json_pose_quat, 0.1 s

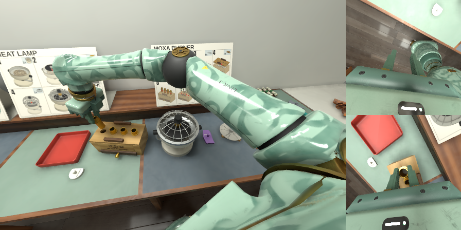R 607 59 168, 18 18 -97, 71 -70 0, 22. L 385 365 260, 0 2 -100, -20 -98 -2, 38. Base. Head -32 45. Camera 165 -42 506, 60 -37 -70, -52 -85 0
{"right": {"position": [0.607, 0.059, 0.168], "rotation": [0.047, -0.915, -0.384, -0.117], "gripper": 0.022}, "left": {"position": [0.385, 0.365, 0.260], "rotation": [0.008, -0.995, 0.102, 0.001], "gripper": 0.038}, "base": [0.000, 0.000, 0.000], "head": [-0.551, 0.780]}

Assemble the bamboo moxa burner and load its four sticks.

{"right": {"position": [0.602, 0.065, 0.163], "rotation": [0.050, -0.914, -0.384, -0.118], "gripper": 0.000}, "left": {"position": [0.385, 0.365, 0.259]}, "head": [-0.549, 0.780]}
